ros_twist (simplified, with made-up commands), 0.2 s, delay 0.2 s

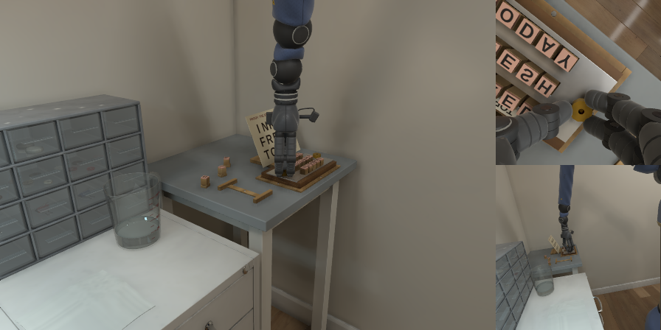R 18 -906 46, -1 0 -100, 45 89 0, 12, tips 0 -18 176, 15 16 178, -15 16 178. Base. Camera 445 -89 409, -34 -87 -36, -93 37 -1

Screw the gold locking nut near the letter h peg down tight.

twist: {linear: {x: -0.005, y: 0.005, z: -0.002}, angular: {x: -0.03, y: 0.02, z: -1.92}}
gripper: {position: 0.000}
thumb: {thumb_x: 0.000, thumb_y: 0.000, thumb_z: 0.000}
index: {index_x: 0.000, index_y: 0.000, index_z: 0.000}
middle: {middle_x: 0.000, middle_y: 0.000, middle_z: 0.000}
cmd_vel: {linear: {x: 0.000, y: 0.000}, angular: {z: 0.00}}
